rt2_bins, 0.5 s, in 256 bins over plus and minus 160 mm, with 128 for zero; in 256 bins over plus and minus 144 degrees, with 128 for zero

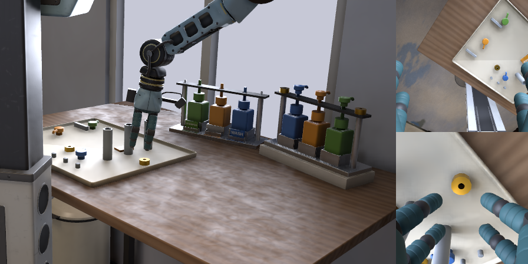R 233 -230 68, -3 15 -99, -98 -18 0, 37, tips 19 -27 131, 19 26 131, -19 26 131, -19 -26 131. L 472 145 452, 0 0 -100, 0 -100 0, 112, tips 19 66 131, 19 -66 131, -19 -66 131, -19 66 131. Base. Camera -1075 -464 478, 96 7 -28, 9 -99 6

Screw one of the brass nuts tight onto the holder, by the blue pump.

0 128 132 100 128 128 128 170 128 128 128 128 128 128 128 128 128 128 128 128 128 128 128 128 128 128 0 128 128 128 128 128 128 128 128 128 128 128 128 128 128 128
